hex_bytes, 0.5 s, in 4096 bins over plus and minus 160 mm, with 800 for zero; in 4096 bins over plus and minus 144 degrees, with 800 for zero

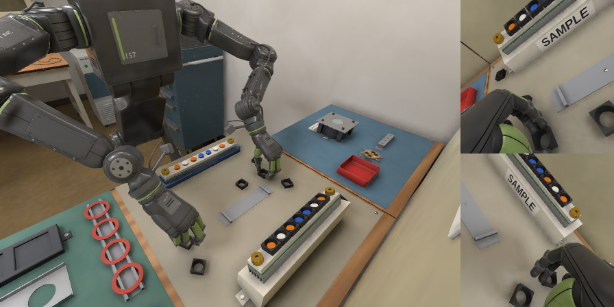R -104 473 297, 0 100 1, 91 1 -42, 40, tips 15 19 124, 23 75 125, 6 75 125, -10 41 66, -21 39 60. L 123 502 552, 0 100 -1, -72 1 70, 26, tips 15 -25 126, 25 -66 126, 6 -66 126, -10 -41 66, -22 -39 60. Base. Camera 520, 1 61 79, 100 -1 0

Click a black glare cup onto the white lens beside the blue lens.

80080080080080080093880080080080080080080080080080080080080080080082A8A175A800800800E6A8246D376E7E08607C07F78597B48018007C280B7EF7D3800800800
